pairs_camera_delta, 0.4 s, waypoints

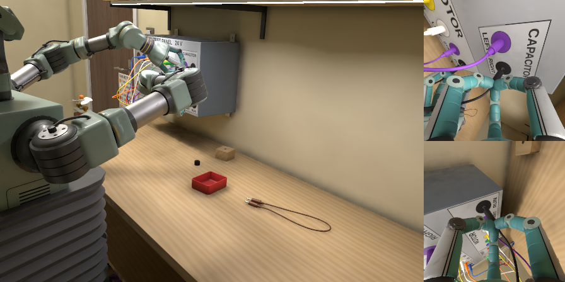R -109 -141 1409, 39 21 90, -78 59 20, 0, tips 0 -6 131, 9 3 133, -9 3 133. L -106 -278 1379, 78 39 49, 24 -91 33, 1, tips 0 6 130, 9 -4 133, -9 -4 133. Base. Camera 533, 5 -95 -31

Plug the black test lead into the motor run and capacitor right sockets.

R: position x=+9 y=-1 z=+5 rotation rx=+0.0 ry=+0.1 rz=+0.0 grip=-1 thumb thumb_x=+0 thumb_y=+6 thumb_z=-5 index index_x=-14 index_y=-7 index_z=-12 middle middle_x=+15 middle_y=-7 middle_z=-12 | L: position x=+6 y=-1 z=+7 grip=-1 thumb thumb_x=+0 thumb_y=-5 thumb_z=-4 index index_x=-14 index_y=+6 index_z=-11 middle middle_x=+14 middle_y=+7 middle_z=-12 | base forward=+0 left=+0 turn_left=+0.0
